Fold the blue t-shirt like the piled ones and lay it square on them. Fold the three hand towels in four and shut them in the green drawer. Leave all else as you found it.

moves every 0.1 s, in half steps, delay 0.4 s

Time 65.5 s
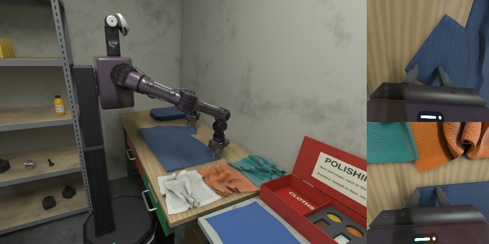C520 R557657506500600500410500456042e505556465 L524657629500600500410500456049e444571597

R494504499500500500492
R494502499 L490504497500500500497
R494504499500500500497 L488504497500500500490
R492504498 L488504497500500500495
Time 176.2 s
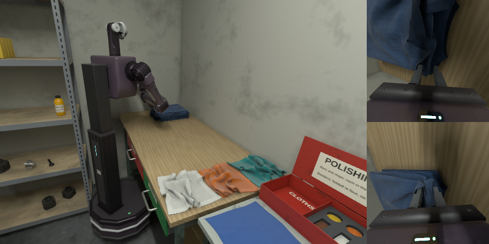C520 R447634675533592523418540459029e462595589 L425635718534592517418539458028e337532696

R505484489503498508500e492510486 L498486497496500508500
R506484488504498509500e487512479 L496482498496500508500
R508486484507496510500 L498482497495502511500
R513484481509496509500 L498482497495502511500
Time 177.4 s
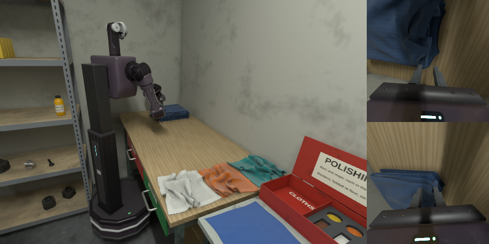C520 R454624666511593536414527456029e457603572 L422624718515599508412517456028e346524696

R504498495
hold
hold
hold
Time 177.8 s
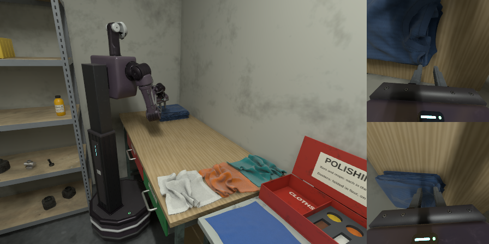C520 R459622661506591541413525457029e451606565 L422620718509599505411510456028e350522695

hold
hold
L500498497
hold
hold
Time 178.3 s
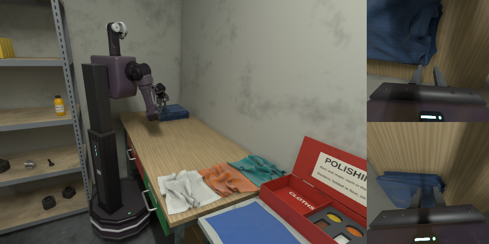C520 R459622661506591541414525457029e450606564 L422620718509600505411510456028e350522695

hold
R502498493 L502500493
R506500488498502501500 L504502492500500503494
R513500481498506501500 L509506489
R519500476498508501500 L513508488498498504489
R520502470497510502500 L515510484496500505500
R524502468497512502500 L515512484498500507484
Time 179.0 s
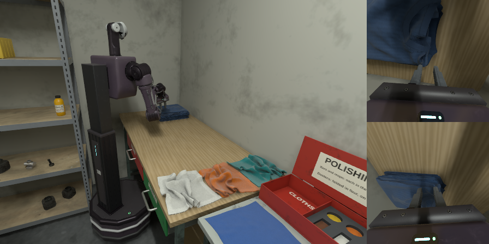C520 R460622660506591541413525457029e450606564 L423621718509600504411510456028e351522695

R525502467496512501500 L512514486499500506500
R522504466496510501500 L512514486498500504496
R521504467496510501500 L511516487496500505500
R522504466497512500500e496502478 L509516489498500504500
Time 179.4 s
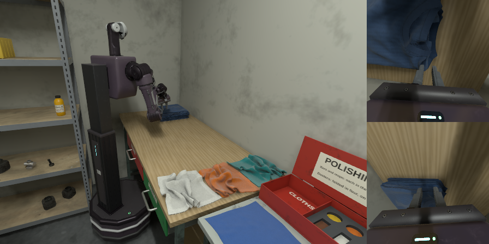C520 R464622655507592539410523462029e453605561 L426623715505600502411505456013e356523695

R522504466498512501500 L506516491500500503500
R521504465497512502503 L504518492
R521502465496512501500 L505518494
R521504467496514501500 L506520495500500500493
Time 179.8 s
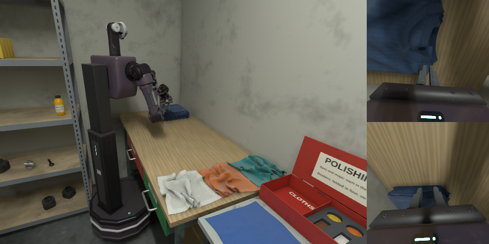C520 R469623648510593535407521469029e457604556 L429627713501600500410501456007e362525693

R521504467496514501500 L505522494
R521506467496512501500 L504522495
R519506469497512500500 L502520496
R516504471498510501500 L501520494e516506495
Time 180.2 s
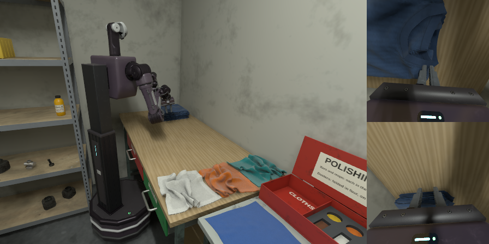C520 R474624641512594532405520477032e457604549 L430631712500600500410500456007e365528693

R510502480498508501500 L500514497e514506495
R506500488 L499506498
R502500493499502498500
L499500498
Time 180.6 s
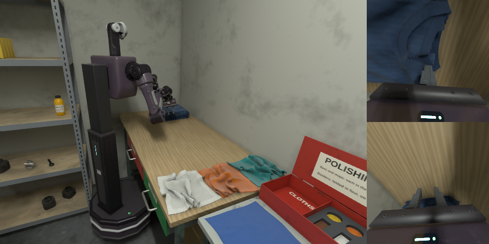C520 R480626634514595528403518487032e459603544 L431637711500600500410500456000e368531692

hold
hold
hold
hold
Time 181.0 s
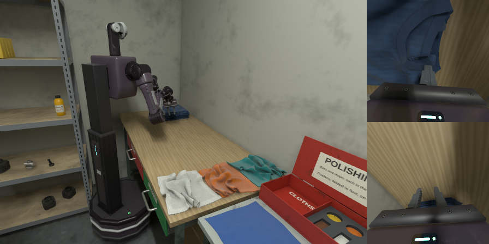C520 R481626632515595527402518489032e460602542 L431638711500600500410500455000e369532692

L497500500
R498500501
hold
L497498500
R499498498
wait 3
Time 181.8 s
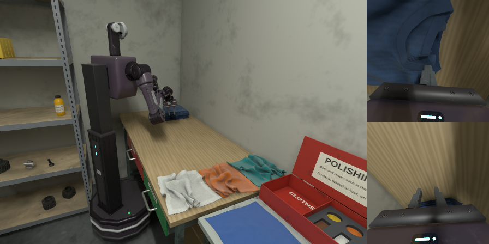C520 R481626633515595527402519489032e460602543 L431638711500600500410500456000e369532692

L499500498
L499502498
hold
L496502498
L496504498
L499504498
L499502498
L499502498
